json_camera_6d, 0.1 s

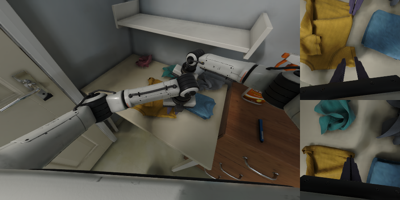R 176 -78 678, -10 43 90, 85 51 -15, 2. L 124 65 554, 2 43 90, 100 5 -5, 32. Base. Head 3 52. Camera 1308, 0 -62 -78
{"right": {"position": [0.176, -0.078, 0.678], "rotation": [0.518, -0.747, 0.418, 0.849, 0.507, -0.146], "gripper": 0.002}, "left": {"position": [0.124, 0.065, 0.554], "rotation": [0.061, -0.901, 0.430, 0.998, 0.045, -0.046], "gripper": 0.032}, "base": [0.000, 0.000, 0.000], "head": [0.053, 0.899]}

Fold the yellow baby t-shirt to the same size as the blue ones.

{"right": {"position": [0.176, -0.078, 0.678], "rotation": [0.518, -0.747, 0.418, 0.849, 0.507, -0.147], "gripper": 0.004}, "left": {"position": [0.124, 0.072, 0.564], "rotation": [0.060, -0.901, 0.429, 0.998, 0.046, -0.044], "gripper": 0.032}, "base": [0.000, 0.000, 0.000], "head": [0.054, 0.898]}
